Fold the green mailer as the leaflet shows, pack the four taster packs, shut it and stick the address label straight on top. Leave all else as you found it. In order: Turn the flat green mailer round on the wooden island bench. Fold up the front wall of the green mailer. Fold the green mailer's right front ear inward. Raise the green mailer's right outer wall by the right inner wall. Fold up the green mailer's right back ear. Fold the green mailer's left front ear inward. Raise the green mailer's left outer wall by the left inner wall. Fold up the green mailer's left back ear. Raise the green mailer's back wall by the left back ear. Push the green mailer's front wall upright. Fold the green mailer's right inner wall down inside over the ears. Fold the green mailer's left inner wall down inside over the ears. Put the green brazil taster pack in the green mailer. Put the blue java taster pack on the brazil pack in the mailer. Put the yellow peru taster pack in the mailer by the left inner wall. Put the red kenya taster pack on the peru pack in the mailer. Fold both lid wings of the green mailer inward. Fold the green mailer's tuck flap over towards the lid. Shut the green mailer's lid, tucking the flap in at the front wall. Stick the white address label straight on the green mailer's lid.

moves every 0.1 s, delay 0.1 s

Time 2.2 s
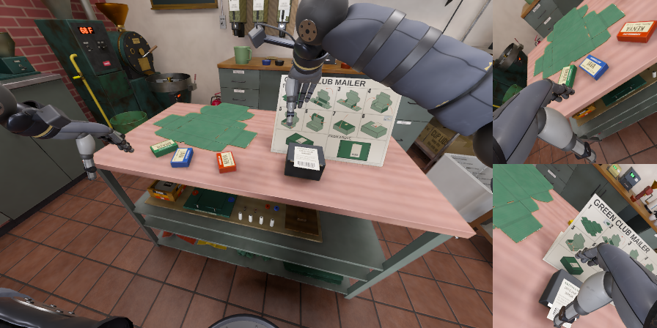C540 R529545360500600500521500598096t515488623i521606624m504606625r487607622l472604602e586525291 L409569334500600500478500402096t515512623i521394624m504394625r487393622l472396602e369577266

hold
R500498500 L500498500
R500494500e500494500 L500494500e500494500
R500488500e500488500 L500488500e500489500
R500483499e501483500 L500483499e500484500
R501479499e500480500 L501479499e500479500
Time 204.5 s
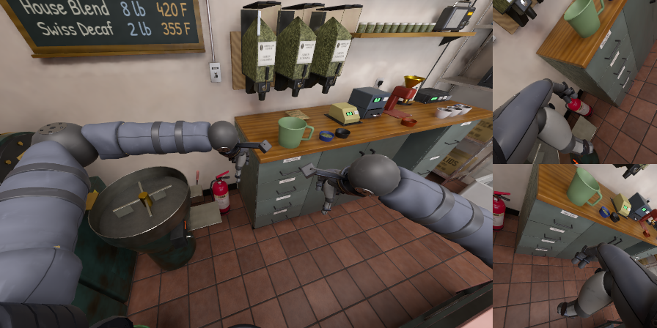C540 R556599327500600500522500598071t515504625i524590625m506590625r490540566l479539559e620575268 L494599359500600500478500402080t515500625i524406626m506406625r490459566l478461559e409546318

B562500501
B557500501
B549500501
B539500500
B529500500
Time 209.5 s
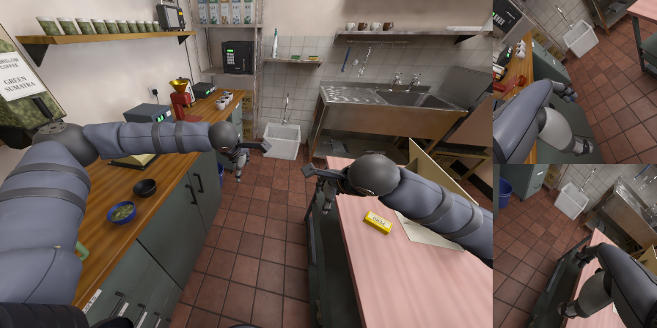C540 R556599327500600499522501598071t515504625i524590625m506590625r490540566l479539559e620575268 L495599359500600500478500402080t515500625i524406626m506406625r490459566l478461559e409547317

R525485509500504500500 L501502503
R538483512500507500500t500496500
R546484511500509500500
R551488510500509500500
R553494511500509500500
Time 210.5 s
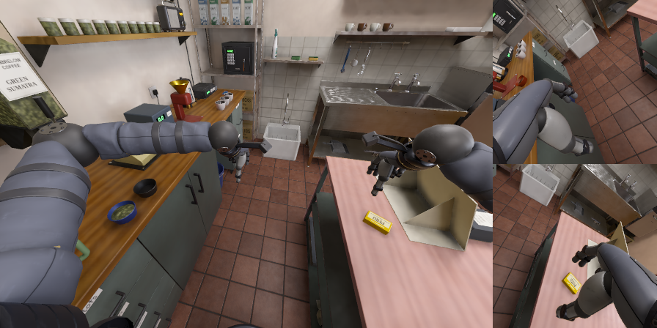C540 R600590339500600499547501588080t515499625i524594625m506594625r490540566l479539559e630568253 L495599359500600500478500402080t515500625i524406626m506406625r490459566l478461559e409547317

R553501513501509500500
R552505513500510499500
R549511513500510499500
R543523511500508499500
R536536509501506500500
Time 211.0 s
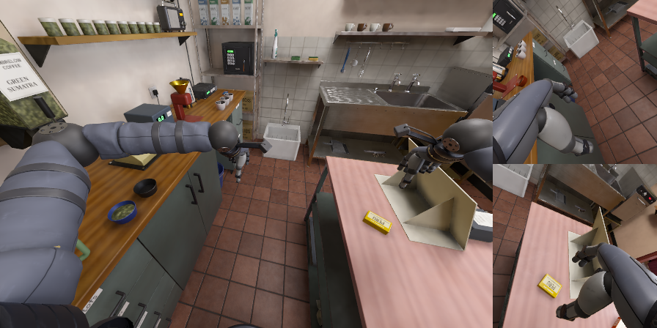C540 R628593346500600500562501578080t515499625i524594625m506594625r490540566l479539559e631568251 L495599359500600500478500402080t515500625i524406626m506406625r490459566l478461559e409547318

R525546506501505500500e499511497
R515551504
R510554503500502499500
R508554503500502499500
R508554503
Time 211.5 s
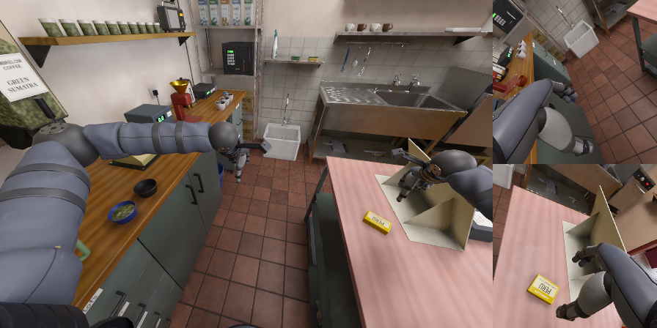C540 R641617350499600500568501573080t515499625i524594625m506594625r490540566l479539559e630575251 L495599359500600500478500402080t515500625i524406626m506406625r490459566l478461559e409547318

R508554502501502500500
R508554502
R508552502e491516507
R507545502500501499500
R506534501500502499500
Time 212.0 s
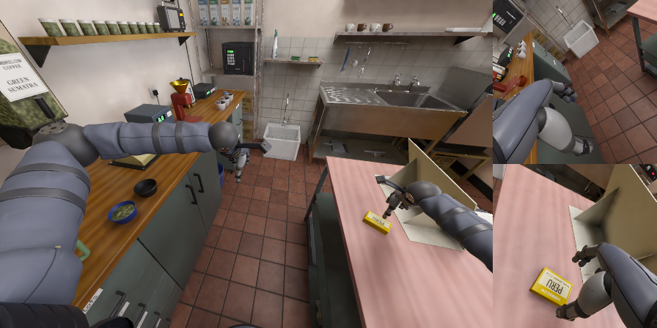C540 R645646351499600500570500571080t515499625i524594625m506594625r490540566l479539559e625585253 L495599359500600500478500402080t515500625i524406626m506406625r490459566l478461559e409547318

R503519501
R501506500
hold
hold
R499508499t500503500i500498500m500497500
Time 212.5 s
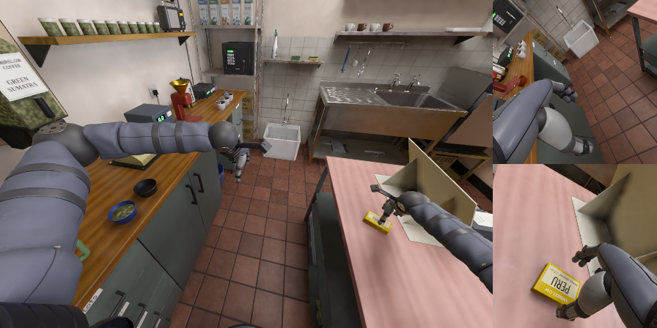C540 R647656351500600500571500570080t515499625i524594625m506594625r490540566l479539559e623589255 L495599359500600500478500402080t515500625i524406626m506406625r490459566l478461559e409547318

R499517499i500497500m500498500
R499522499i500498500m500498500
R500522499t500503500i500498500m500498500
R500522499t500501500i500500501m500499500
R499519500
